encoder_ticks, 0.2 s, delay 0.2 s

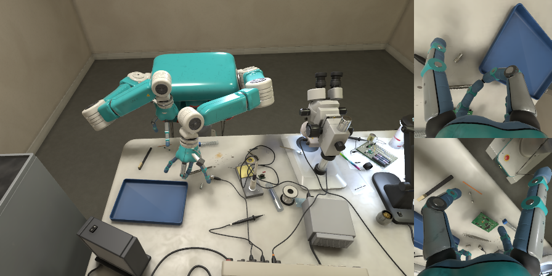R joints 109 43 -46 108 109 -115 5, 408 -94 92, 0 0 -100, 0 100 0, 94, tips 0 -55 123, 94 0 111, 0 52 123, -94 0 111. L joints 129 29 -88 67 -78 75 47, 614 -22 56, 33 -12 -94, 89 -29 35, 4, tips 0 9 110, 80 0 120, 0 -8 110, -79 0 120. Torso joints 125. Camera 1135 58 760, -71 -1 -71, 2 100 -3
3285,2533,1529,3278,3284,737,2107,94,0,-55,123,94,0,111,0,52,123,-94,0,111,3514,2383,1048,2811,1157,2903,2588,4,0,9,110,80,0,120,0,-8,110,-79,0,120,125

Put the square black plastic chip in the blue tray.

3285,2533,1529,3278,3284,737,2107,67,0,-44,123,97,0,108,0,34,115,-97,0,108,3486,2241,1051,2538,1151,2897,2452,0,0,7,109,80,0,119,0,-5,108,-80,0,120,125
